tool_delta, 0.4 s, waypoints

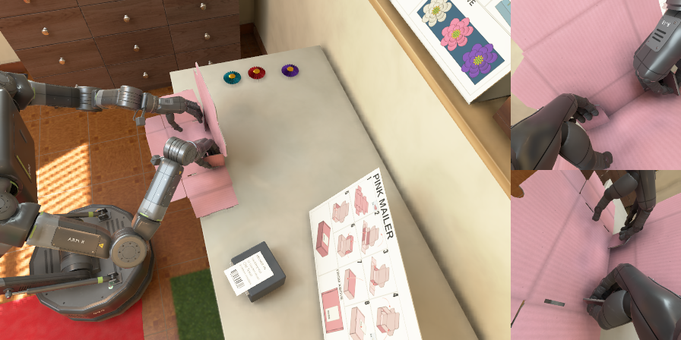R -153 1062 685, 38 92 -9, -2 10 99, 0, tips 15 36 123, 18 47 123, 4 49 123, -12 50 121, -27 50 109. L -230 1035 835, 40 92 -3, -89 38 -25, 66, tips 15 -6 124, 21 -87 126, 4 -87 125, -12 -88 122, -28 -90 109. Base. Camera 1878, 1 85 53, 100 -1 0

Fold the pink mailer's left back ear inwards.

R508498520502503499500t505531485i501489495m501495498r500497499l500500500 L530556474518499505495t500499500i500503500m500503500r500503500l500503500 B500500499
